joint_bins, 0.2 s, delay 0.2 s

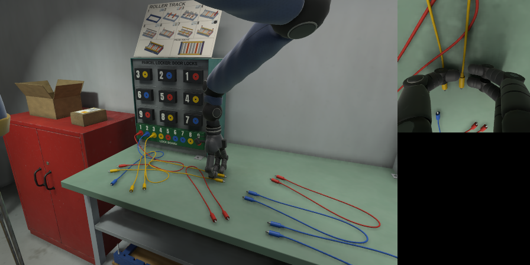R joints 80 40 -112 89 -67 -11 141, 763 -323 5, -1 -10 -99, 100 -3 0, 13, tips 0 -18 158, 15 17 160, -15 17 160. Torso joints 854. Base. Camera -42 -608 464, 86 40 -31, 42 -91 1

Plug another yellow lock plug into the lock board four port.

128 128 128 128 128 128 128 3 128 130 128 128 126 128 128 126 128 128 128 128 128
